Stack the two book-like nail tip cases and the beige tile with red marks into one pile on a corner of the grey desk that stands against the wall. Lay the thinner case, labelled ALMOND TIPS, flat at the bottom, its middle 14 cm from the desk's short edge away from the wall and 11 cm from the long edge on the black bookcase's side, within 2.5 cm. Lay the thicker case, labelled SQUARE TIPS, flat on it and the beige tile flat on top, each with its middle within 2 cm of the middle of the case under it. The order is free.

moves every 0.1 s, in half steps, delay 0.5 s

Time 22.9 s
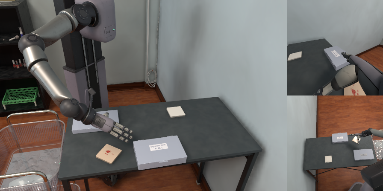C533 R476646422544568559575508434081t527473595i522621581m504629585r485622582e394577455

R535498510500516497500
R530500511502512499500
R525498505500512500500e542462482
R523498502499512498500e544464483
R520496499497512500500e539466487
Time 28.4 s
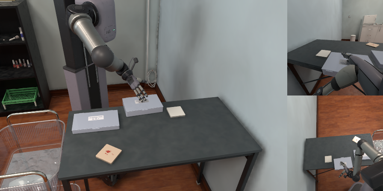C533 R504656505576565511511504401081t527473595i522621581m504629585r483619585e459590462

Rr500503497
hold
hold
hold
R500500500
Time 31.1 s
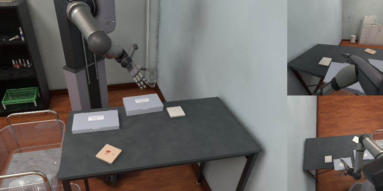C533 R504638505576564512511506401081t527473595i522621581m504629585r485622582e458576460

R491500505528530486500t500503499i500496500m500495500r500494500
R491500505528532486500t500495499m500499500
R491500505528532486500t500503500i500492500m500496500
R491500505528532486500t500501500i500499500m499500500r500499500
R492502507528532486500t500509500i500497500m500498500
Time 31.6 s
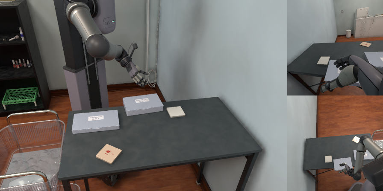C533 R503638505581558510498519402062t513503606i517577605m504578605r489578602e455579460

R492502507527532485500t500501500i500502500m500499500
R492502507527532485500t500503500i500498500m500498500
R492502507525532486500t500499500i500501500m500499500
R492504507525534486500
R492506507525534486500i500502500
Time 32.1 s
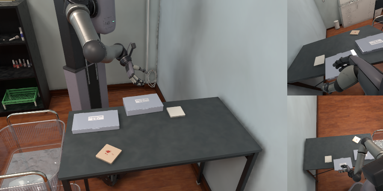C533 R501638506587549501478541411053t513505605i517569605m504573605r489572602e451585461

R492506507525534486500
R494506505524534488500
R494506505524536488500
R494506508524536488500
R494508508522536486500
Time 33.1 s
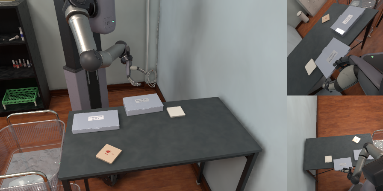C533 R498639507589535470454576454051t513508605i518571605m504571605r489572602e445597466

R495512507519538489500
R495512507519538489500
R495512507518538487500
R495512507516540488500
R495512507516540488500
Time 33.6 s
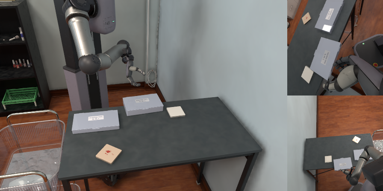C533 R496641507581533452453586480051t513508605i518571605m504571605r489572602e442603470

R497514505516540488500
R497514505515540490500
R497514505515540490500
R497516505515540490500
R497520503512540490500
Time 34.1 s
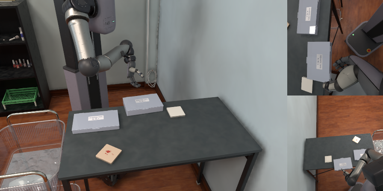C533 R494645508565535433460591509051t513508605i518571605m504571605r489572602e440609475

R497534500504538486500
R499548496496532483500
R503566479486522483500
R508574464481510487500
R512564450483502493500
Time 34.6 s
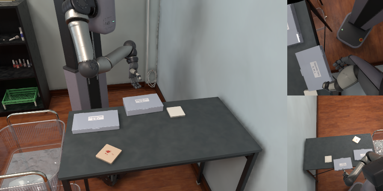C533 R493648508547539421472592528051t513508605i518571605m504571605r489572602e438612479

R514542446
R514522449
R510508457
R506502474
hold
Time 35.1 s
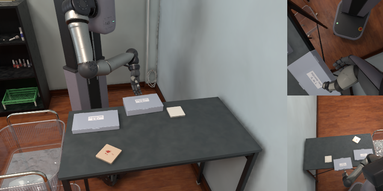C533 R493661504533529410490596527051t513508605i518571605m504571605r489572602e436615483

hold
hold
R502498499t500502500i500496500m500496500r500496500
R500498497t500503500i500495500m500495500r500495500
Rm500495500r500495500
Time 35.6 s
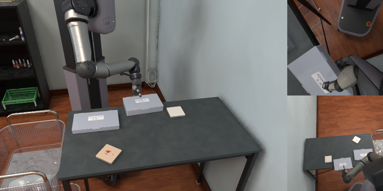C533 R495665495533527410491596525051t513508605i518571605m504571605r489572602e435613479

Rt500503500i500495500m500495500r500495500
Rt500503500i500495500m500495500r500495500
Rt500504500i500495500m500495500r500495500
Rt500504500i500495500m500495500r500495500
R501498502t500505500i500495500m500495500r500495500
R501488502t500505500i500494500m500495500r500495500e496502501
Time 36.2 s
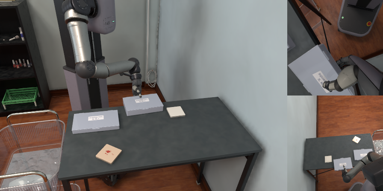C533 R495665494533527410491596525044t513510605i517567605m504567605r489567602e435612479

R501476502497500500500t500500499i500497500m500499500r501500500
R500460503494500500500t500509498i500496499m500498499r500499500
R498450504492500497500t501518496i500492498m500497498r500498499
R500440503492500497500t502524494i500489497m500494498
R500436503492500497500t502521495i500488497r500497499
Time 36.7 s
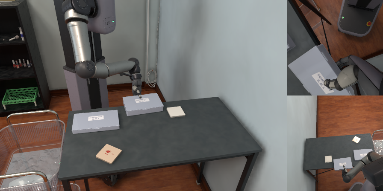C533 R495664494533527410491596525033t513514605i517560606m504560606r489560602e435612479

R500442503492500497500t501522494i499487496m500492498
R500456503493500498500
R500474503m500493498
R501488502497500500500
hold
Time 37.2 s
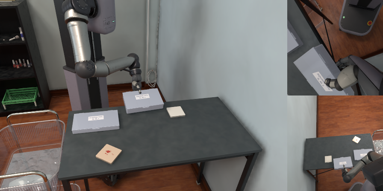C533 R495656494534523409492597522029t513517604i518559606m504559605r489559602e435612478

R501498502
hold
R496498501
R481498493
R456500483500502500500
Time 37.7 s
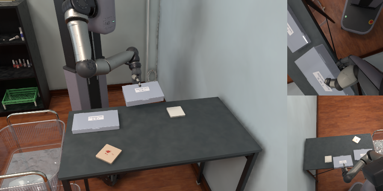C533 R495647494534519408493598518029t513517604i517558605m503558605r489558602e436610476

R429500469500504500500
R405500460499506498500
R390500452497506500500
R383500450498506501500e394450457
R382500449500506500500e391438459
R382498449500506500500e395426464
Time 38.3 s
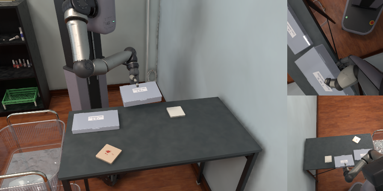C533 R491647492534519408493598518029t513517604i517558605m503558605r489558602e434610475

R381498447500506500500t499522494e400416467
R383500450498506501500
R398510456504506502500
R418522463510504505500
R449528475515504505500
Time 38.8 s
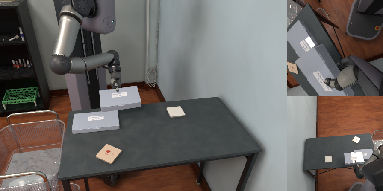C533 R466647481530519407495598518029t513517604i517558605m503558605r489558602e413601465

R474530485515502505500
R493530492517502504500
R502530496514500504500
R503528497514500504500
R504526499514500504500
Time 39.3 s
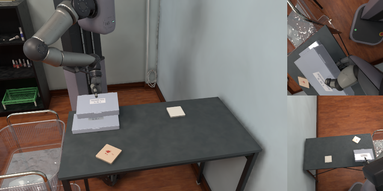C533 R443650471526523406494597522029t512517604i517558605m503558605r489559602e395582459

R503518497
Rt502522494
hold
hold
Rt502511499i500493499m500496499r500498500
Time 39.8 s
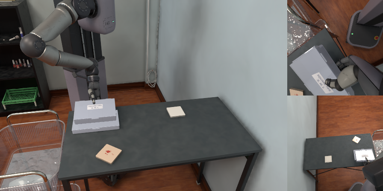C533 R441657469525533409491594532029t511517604i517558605m503559606r489559602e393578458

Rt500500501i500501500m500500501r500499500
Rt500498500i500501500m500501500r500501500
R503500500504498502500t500498500i500503500m500503500r500503500
Rt500497500i500504500m500504499r500504500
Rt501495500i500508500m500509499r500507500
Rt501496500m500507499
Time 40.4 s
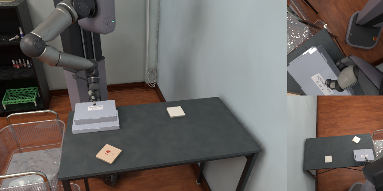C533 R441658469524535410491594534032t511515604i517559606m503559606r489560602e393578458

Rt501499500m500504499
Rt501501500i501501500
hold
hold
hold
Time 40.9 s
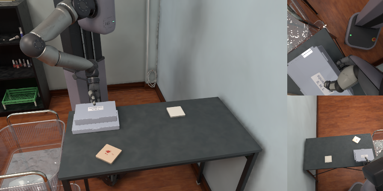C533 R441658469525537410490593536043t511511604i517566606m503566606r489566603e393578458

R499498511
R496500530
R496490541
R496474535
R499464511
R504470480
R509482458
R509492450
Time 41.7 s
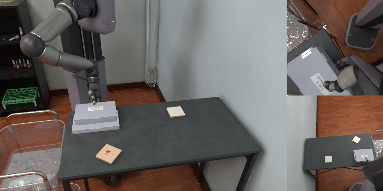C533 R441658471525537411490593536045t512511604i518568606m503568605r489568602e393579458

R509498458
hold
hold
hold
hold
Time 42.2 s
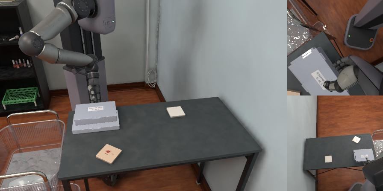C533 R441653470525537411490593536045t512511604i518568606m503568605r489568602e392574458

R519498516t501491500i500508499m500508500r500508500
R540496529t501483500i500517499m500517500r500515499
R574488537t500480499i500517499m500519500r500520500e542564503
R598480534498498501500i500511500m500514500
R611466528497492508500i500505500
R612454523493484514500i500503499
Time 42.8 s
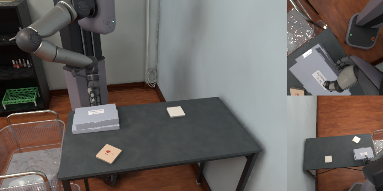C533 R442653466525537411490593536045t512511604i518568606m503568605r489568602e392572457

R598444516490476522500
R577440507488470526500
R556448494487468527500
R537458479485466529500
R522470465485466529500
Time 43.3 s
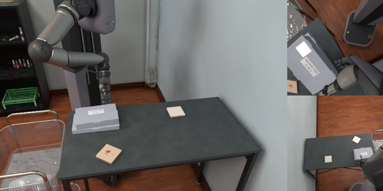C533 R457650472526537411488593535081t512490603i518587605m503589605r489590603e402585458

R513476454485466529500
R506484445486468530500
R500490439485468529500
R496494437485468529500
R494496434487468527500e465466493
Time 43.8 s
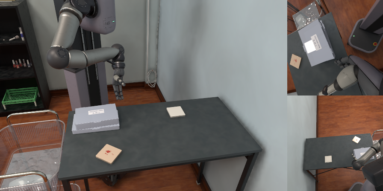C533 R475638472540535415462590520081t512490603i518586605m503589605r489590603e417588456

R494496434488468529500
R492496433486466530500
R492498436486466530500
R492502436485466529500
R492506436487468527500
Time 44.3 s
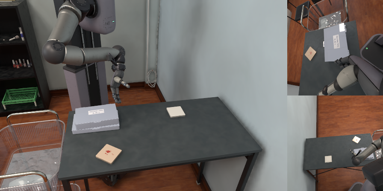C533 R476635461551536422442581500081t512490603i518586605m503589605r489590603e414582453

R492508436487466527500
R491512437486466530500
R489512438486466530500
R489516438486468530500
R489518438487468527500
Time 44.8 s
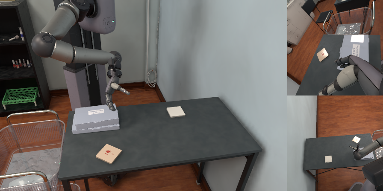C533 R475635446561541432428565475081t512490603i518586605m503589605r489590603e407575452

R489520438485468529500
R488522440486466530500
R488524440486466530500
R488524440488468529500
R488524440487468527500
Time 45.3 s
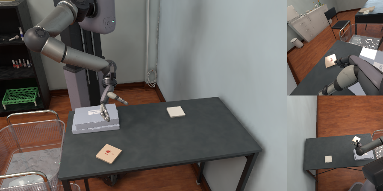C533 R473638432567549444426545451081t512490603i518586605m503589605r489590603e402570452

R486524441487468527500
R486526444487468527500
R487524448488470526500
R489522457490476522500
R490516469492484515500
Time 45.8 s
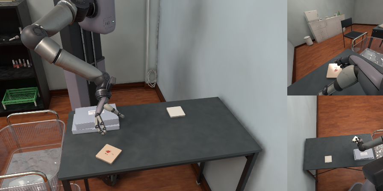C533 R470644418567559456434522429081t512490603i518586605m503589605r489590603e399568453

R494510484497492508500
R498504494498496504500
hold
hold
hold
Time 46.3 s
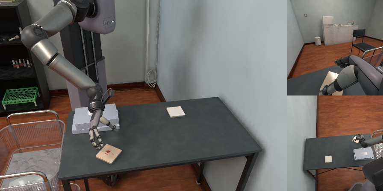C533 R467651405564569465451502413081t512490603i518586605m503589605r489590603e400569453

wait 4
R501498502i500504499m500499500
Ri498504499m500487500r500493501
Ri497503499m501461488r501470497
Ri496501499m502454471r502447476
Ri497500500m502464460r502454459
Ri498500500m502483469r502475457
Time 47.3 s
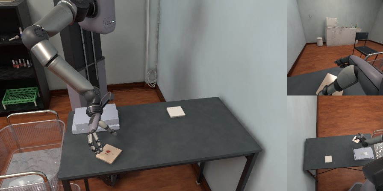C533 R466652404563570466453500412081t512490603i518586605m503589605r489590603e400569453

Rm501495484
hold
Rr500500497
R500506503m500500499
R498522504e503516503
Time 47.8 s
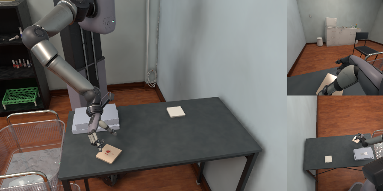C533 R466652404563570466453500412061t512490603i514587605m505539572r491535573e400569453

R498540504
R497552505
R497552503
R498544504
R500536503
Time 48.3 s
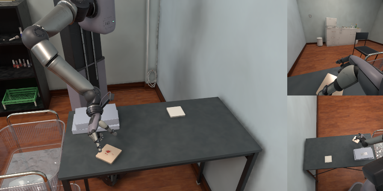C533 R466652404563570466453500412061t512490603i513589604m505537563r492534556e401570453

R501528502
R500522500
hold
hold
R500500503
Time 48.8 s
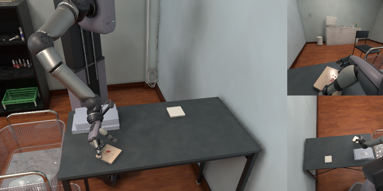C533 R466662404563570466453500412061t512490603i513589604m505537562r492534556e404575453

R501500502500498500500
hold
hold
hold
Rt500508501i499492501
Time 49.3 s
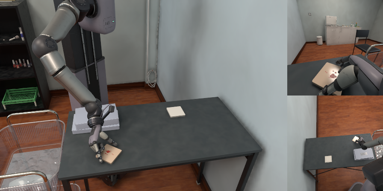C533 R466666404563570466453500412061t512490603i513589604m505537562r491534555e407578453

Rt500511501i499488501
Rt500510501i499493501
Rt500503500i500499500
Rt500505501i500494501
Rt500511502i501487502m500500497r500500498
Rt500516502i501483502
Ri501484501r500500497
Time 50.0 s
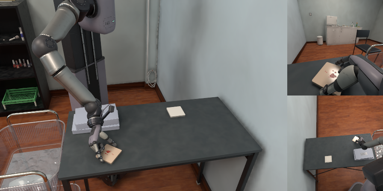C533 R466667404563570467454499411051t512496604i512582605m505537562r491534555e407578453

Rt500516501m500500497
Rr500500498
Rm500500497r500500498
hold
R501492502m500500497r500500498
R500480503
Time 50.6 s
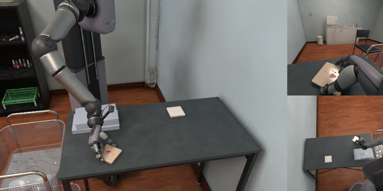C533 R466666404563570467454500411048t513497605i513580606m505537559r491534553e407578453

R500460503m500500498r500501498
R498442504t501513500i500487500m500501498r500501498
R496430511500496500500t501511498i501491498r500501498
R491428523500490500500t500492499i499510499m500500506r500499505
R490442525500490500500r500499505
R493466517
R498486507m500500504r500500504
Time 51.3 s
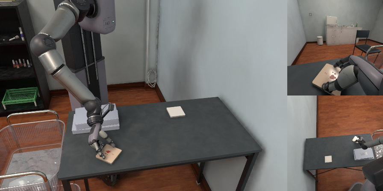C533 R466664405563570467454500411031t513509606i513568606m505537554r491534550e405576453

Ri500501500
Rr500500502
R502504499501500502500t500494500i500505500m500500501
R505518490504504507500t500487499i500512499
R508534482506506513500t500487499i500513499
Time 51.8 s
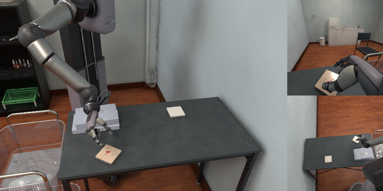C533 R464651408564571470458500409037t513506605i512574605m505537559r491534553e396567454

R511546480509506516500
R510550481509504516500t500496499
R505546488505504512500
R502538493502502506500
R500530500
